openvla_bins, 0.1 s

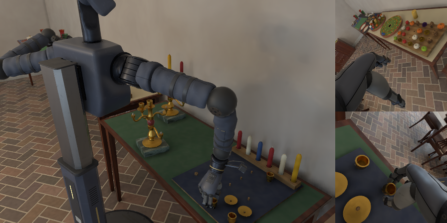R 191 373 1126, 14 82 56, -64 51 -58, 34, tips 15 22 124, 24 72 125, 6 70 125, -10 40 66, -22 39 59. L -630 -277 1615, 3 89 45, 19 44 -88, 96, tips 15 12 123, 21 -106 124, 4 -106 125, -13 -107 122, -28 -104 102. Camera 889, -3 -89 -45

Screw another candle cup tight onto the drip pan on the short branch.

128 128 128 128 128 128 70 128 128 128 128 127 128 128 127 128 128 128 128 128 128 128 128 128 128 128 128 128 255 128 128 128 128 128 128 128 128 128 128 128 128 128 128 128
